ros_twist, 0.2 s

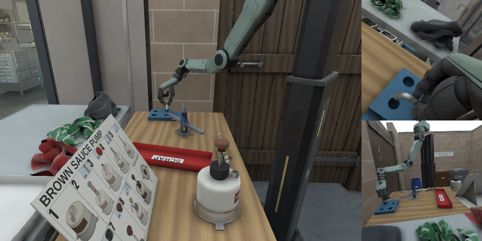R 670 7 92, -11 11 -99, 71 71 0, 8, tips 20 42 149, 31 69 150, 8 69 150, -13 48 78. Base. Camera -317 974 531, 62 -69 -38, -74 -67 1

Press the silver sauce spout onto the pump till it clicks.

twist: {linear: {x: 0.002, y: 0.000, z: 0.003}, angular: {x: 0.00, y: 0.00, z: 0.00}}
gripper: {position: 0.000}
thumb: {thumb_x: 0.000, thumb_y: 0.016, thumb_z: -0.008}
index: {index_x: -0.001, index_y: -0.015, index_z: -0.005}
middle: {middle_x: -0.002, middle_y: -0.010, middle_z: -0.005}
ring: {ring_x: 0.000, ring_y: 0.000, ring_z: -0.010}
cmd_vel: {linear: {x: 0.000, y: 0.000}, angular: {z: 0.00}}
